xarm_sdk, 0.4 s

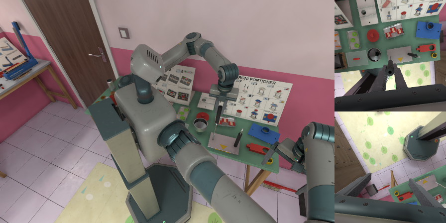R 347 -492 317, 0 0 -100, 0 100 0, 128. L 426 -100 296, 6 4 -100, 56 -83 0, 21. Base. Camera -127 -495 987, 34 60 -73, 83 -56 -7
right.set_servo_cartesian([346.6, -491.9, 317.1, 179.9, -0.1, 180.0])
right.set_gripper_position(850)
left.set_servo_cartesian([426.0, -99.6, 296.4, -179.9, -4.1, 34.4])
left.set_gripper_position(140)
base.move(0.0, 0.0, 0.0)

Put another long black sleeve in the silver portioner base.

right.set_servo_cartesian([346.5, -491.8, 317.2, 179.9, -0.2, 179.8])
left.set_servo_cartesian([426.1, -100.5, 283.9, -179.8, -4.1, 34.3])
left.set_gripper_position(0)
base.move(0.1, 0.1, 0.0)
